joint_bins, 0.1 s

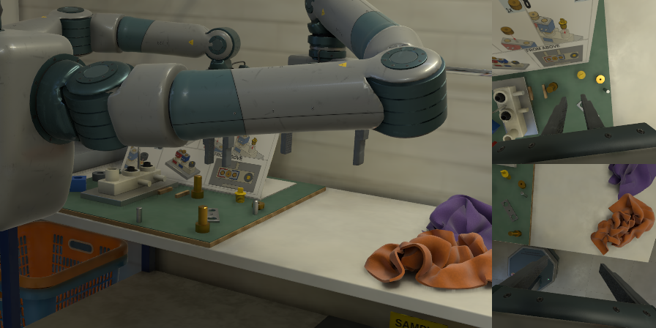R joints 116 78 -91 124 -72 107 -131, 417 -434 220, 0 0 -100, 0 -100 0, 128. L joints 99 3 -96 76 -80 88 -107, 629 -86 117, 0 0 -100, 0 -100 0, 35. Torso joints 546. Base. Camera -775 -967 495, 84 49 -23, 51 -86 4

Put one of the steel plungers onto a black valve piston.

128 128 128 128 128 128 128 255 125 117 127 116 127 127 128 69 128 128 128 128
